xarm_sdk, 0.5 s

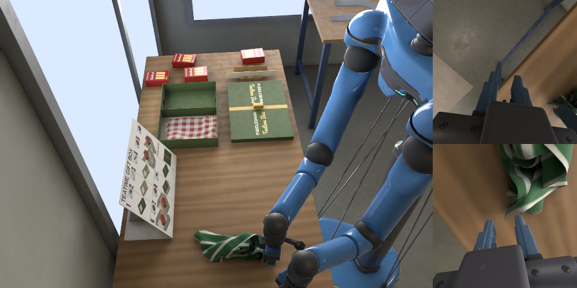R 461 206 81, 0 0 -100, -28 -96 0, 32. L 467 389 142, 19 8 -98, 40 -91 0, 23. Base. Camera 689 809 1397, -6 -66 -75, -99 14 -4
right.set_servo_cartesian([460.9, 206.0, 81.2, 179.8, 0.1, -16.4])
right.set_gripper_position(286)
left.set_servo_cartesian([466.9, 388.8, 142.1, -179.9, -11.8, 23.8])
left.set_gripper_position(212)
base.move(0.0, 0.0, 0.0)

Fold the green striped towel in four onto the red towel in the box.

right.set_servo_cartesian([456.8, 208.7, 63.9, 179.9, -0.4, -20.4])
left.set_servo_cartesian([467.0, 388.5, 142.1, -179.9, -11.8, 23.8])
base.move(0.0, 0.2, 0.0)
